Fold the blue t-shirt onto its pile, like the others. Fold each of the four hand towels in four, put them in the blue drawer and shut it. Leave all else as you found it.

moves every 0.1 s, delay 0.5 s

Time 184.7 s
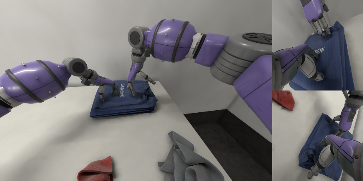C535 R510564346555583507417556498096t515490624i521605625m504605626r487604621e561517303 L464579350500600500427500431057t515488624i521414625m504418625r487421622e405541274 E491534

R511501503
R512500502
R512500502
R511500502
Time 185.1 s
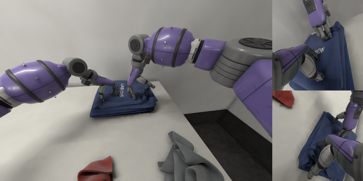C535 R510569346555583507417556498096t515490624i521605625m504605626r487604621e563518303 L464579350500600500427500431057t515488624i521414625m504418625r487421622e405541274 E491534

R511501502
R512501502
R512500502
R512500502
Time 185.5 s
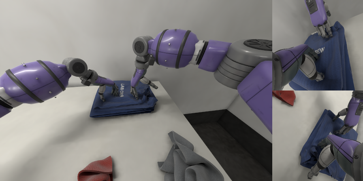C535 R515570347555583507417555498096t515490624i521605625m504605626r487604621e566518302 L464579350500600500427500431057t515488624i521414625m504418625r487421622e405541274 E491534

R511500502i500499500
R511501502
R512501503
R512501503
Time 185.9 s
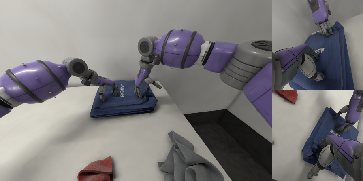C535 R520570348555583507417555498096t515490624i521605625m504605626r487604621e570519301 L464579350500600500427500431057t515488624i521414625m504418625r487421622e405541274 E491534

R512500502
R513501502m501499500
R513501503
R513501503e507498497 Le500501500
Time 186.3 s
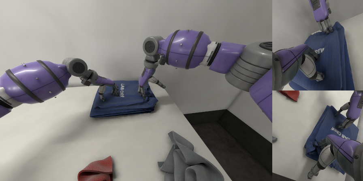C535 R525570349555583507417555498096t515490624i521604625m504605625r487604621e573520301 L464579350500600500427500431057t515488624i521414625m504418625r487421622e405541274 E491534

R512501502i499500500
R512501502
R513501502
R513501503i500499500
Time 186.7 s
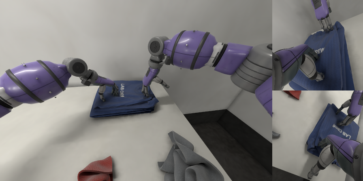C535 R530570350555583507417555498096t515490624i521604624m504605625r487604621e577520299 L464579350500600500427500431057t515488624i521414625m504418625r487421622e405541274 E491534

R512501502
R511499502
R508489501
R504478499
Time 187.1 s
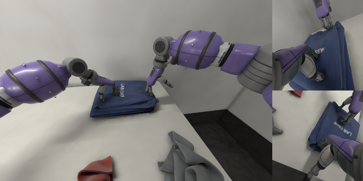C535 R536570351555583507417555498096t515490624i521605624m504604625r487604621e580520298 L464579350500600500427500431057t515488624i521414625m504418625r487421622e405541274 E491534

R502473498
R502474498e499487497
R502475498e498486497
R502475498e498487497
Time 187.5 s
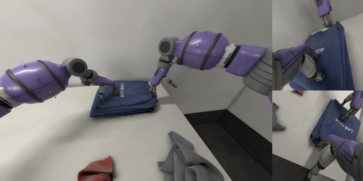C535 R540570351555583507417555498096t515490624i521604624m504604625r487604621e582520297 L464579350500600500427500431057t515488624i521414625m504418625r487421622e405541274 E491534

R501484499
hold
hold
hold
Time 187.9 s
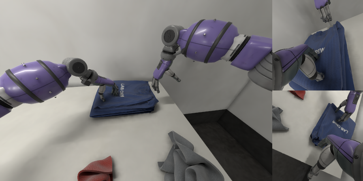C535 R542559350555583508417555498096t515490624i521604624m504604625r487604621e582515296 L464579350500600500427500431057t515488624i521414625m504418625r487421622e405541274 E491534

hold
hold
R500500501
hold
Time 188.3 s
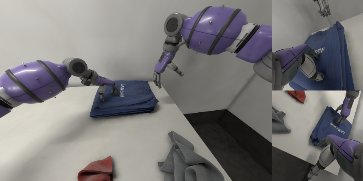C535 R542553350555583507417555498096t515490624i521604624m504604625r487604621e582513295 L464579350500600500427500431057t515488624i521414625m504418625r487421622e405541274 E491534

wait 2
R499498499499500503500 L500496500
R498495497498499506500 L500491500
R498494496497499507500 L500488500
R497495496497500506500 L500487500r500501500
R497495496497500506500 L500487500t500504500m500497500r500494500
R497495494497500507500t500504501i500497501m500498500r500496500 L499486498r500493500
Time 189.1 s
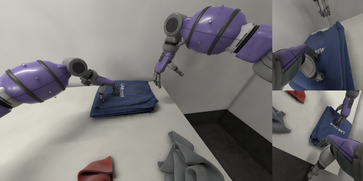C535 R542553350554584507416554498096t515490624i521604624m504604625r487604621e582513295 L464579350500600500427500431057t515488624i521415625m504418625r487421622e405541274 E491534

R496495489498499509500t500505501i500495501m499500500 L492485486500503500500i500499500m500497500
R495496483498498511500t500509502i500493502m500498500r500493500 L484484474500505500500i499500500e479493482
R494496480499498512500t499504500i500495500m500496500 L480484467500507500500i499500500e475493477
R494496479499498512500t499503500i500495500m500493500r500494500 L480483466500507500500i500501500e476494475
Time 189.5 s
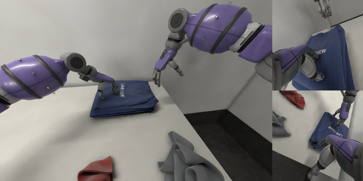C535 R541551348546589504411546495096t515490624i521604624m504604625r487604621e583513295 L464574350500600500427500431057t515488624i521415625m504418625r487421622e405539274 E491534

R495496480498498512500t500501499m500495500r500495500 L481484468499507500500i501500500
R495496480498498512500t500505500i500496500m500494500r500494500 L480484468499507500500t500499500i501501500
R494497480498498512500t500503500i500495500m500495500r500494501 L480484467499508500500
R494496480498498512500t500506500m500493500r500494501 L480483466499508500500
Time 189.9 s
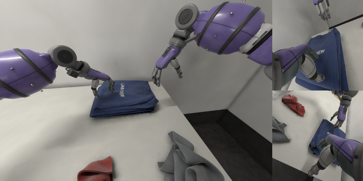C535 R538549343534594502406534493089t516496625i521598626m504603625r487599621e587515293 L460568343500600501424500435061t515491624i521415625m504415625r487415622e401536271 E491534

R495497481498498512500t500508500i500496500m500490500r500494500 L480484467499507500500
R495497482499498511500t500503500i501496500m500495500e515504487 L481485470499507500500
R497498489499498507500t500503500i501495500m500495500e509502492 L488491481e492495485
R499499496t500499500i501500500m499500500
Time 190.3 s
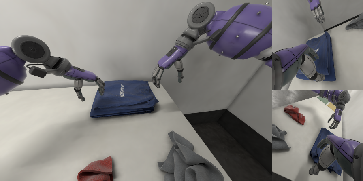C535 R535548333515599502402515489077t515501625i521592625m504594625r487591621e598519287 L450560327500600501417500445061t515491624i521416625m504415625r487414622e389534257 E491534

Rt500505500i500498500m500498500 L500499500
Rt500500499
Rt500501500
Rt500509500i499493500m500496500 L500500500 E496513
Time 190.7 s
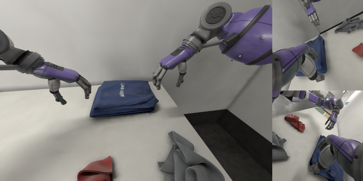C535 R532546326500600500401500486065t515506625i521586625m504587625r487585621e603521283 L443554315500600500412500452060t515491624i521416625m504415625r487414622e384533249 E491534

Rt501519499i499489499m500494499 E488539
Rt501521498i500488499m500494499 E479571
Rt501516497i500493499m500496499 E472593
E471597
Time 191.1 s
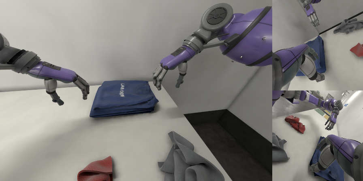C535 R532546326500600500401500485062t515508624i521585625m504585625r487585621e603521283 L443554315500600500412500452060t515491624i521416625m504415625r487414622e384532248 E491534

Rt500503499 E477577
hold
Rt500499500
hold
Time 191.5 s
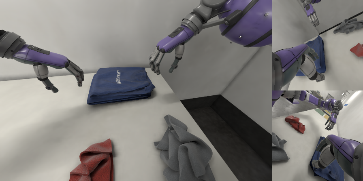C548 R525542330500600500402500479032t516528623i521573625m504579625r487585621e599517292 L437549313500600500416500446060t515491624i521416625m504415625r487414622e383527242 E487548

hold
hold
hold
hold
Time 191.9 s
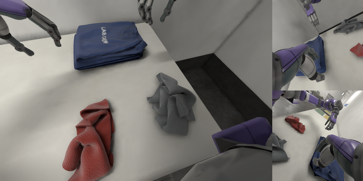C563 R517537335500600500404500471029t516531622i521572624m504578624r487585621e594512303 L431544311500600500420500440060t515491624i521416625m504415625r487414622e382523236 E483563

Rt499486503i500505501m500499501r500492500
Rt499481503i500510501m500504501r500498500
Rt499481502i500511501m500506501r500501500
Rm500506500
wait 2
B497501500
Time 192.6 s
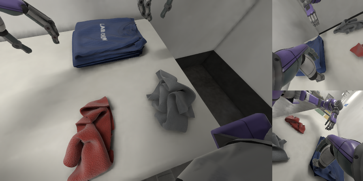C563 R517537336500600500404500471042t515520624i521577625m504578625r487581621e594512304 L430544311500600500420500439060t515491624i521416625m504415625r487414622e382523236 E483563

B489504500
B478508500
B466513500
B456516500
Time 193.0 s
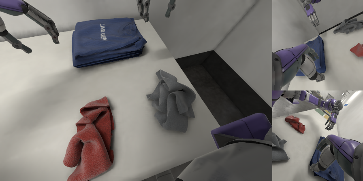C563 R517537336500600500404500471059t515510625i521584626m504584625r487585621e594512304 L430544311500600500420500439060t515491624i521416625m504415625r487414622e382523236 E483563

B447519500
B443521500
B440522500
B439522500
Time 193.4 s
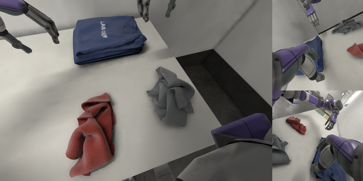C563 R517537336500600499404500471059t515509625i521584626m504584625r487585621e594512303 L430544311500600499420500439060t515491624i521416625m504415625r487414622e382523236 E483563

B441521500
B445520500
B452518500
B462514500
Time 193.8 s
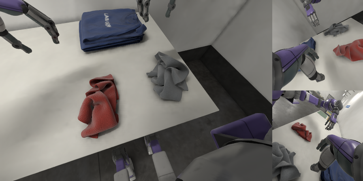C563 R517537336500600500404500471059t515509625i521584626m504584625r487585621e594512304 L430544311500600500420500439060t515491624i521416625m504415625r487414622e382523236 E483563

B472510500
B483506500
hold
hold
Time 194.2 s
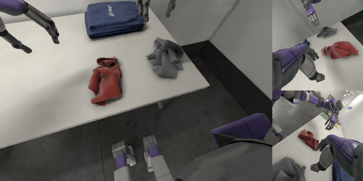C563 R517537336500600500404500471059t515509625i521584626m504584625r487585621e594512307 L430544311500600500420500439060t515491624i521416625m504415625r487414622e383523239 E483563

hold
hold
hold
hold
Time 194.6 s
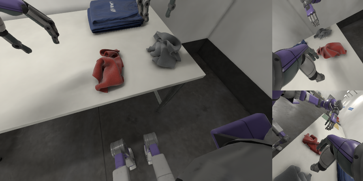C563 R517537336500600500404500471059t515509625i521584626m504584625r487585621e594512304 L430544311500600500420500439060t515491624i521416625m504415625r487414622e382523237 E483563

hold
E502496
E513477
E529450
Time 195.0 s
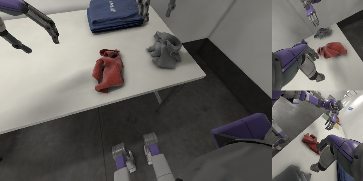C563 R517537336500600500404500471059t515509625i521584626m504584625r487585621e594512304 L430544311500600500420500439060t515491624i521416625m504415625r487414622e382523236 E483563

E541428
E543425
E531446
hold
hold
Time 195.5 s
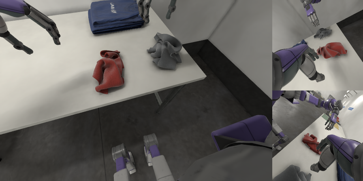C561 R520538334500600500404500473059t515509625i521584626m504584625r487585621e596513300 L432545312500600500419500441060t515491624i521416625m504415625r487414622e383523239 E484560

hold
hold
hold
hold
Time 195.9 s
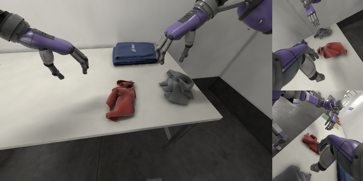C545 R536543326500600500401500489059t515509625i521584626m504584625r487585621e605518281 L446550319500600500411500455060t515491624i521416625m504415625r487414622e385529254 E494544

R503501499500504500500 L510503504501493499500t500499500i500501500m500502500r500502500
R505502498500507500500t500501500m500499500r500499500 L520505509502486499500t500496500i500502500m500501500r500503500
R507503497500509500500 L525506510503483499500t500498500m500502500r500502500
R507503497500509500500i500499500 L524505511504482498500t500496500i500503500r500503500
R506503497500509500500 L524506510503482498500t501490499i499506500m500504500
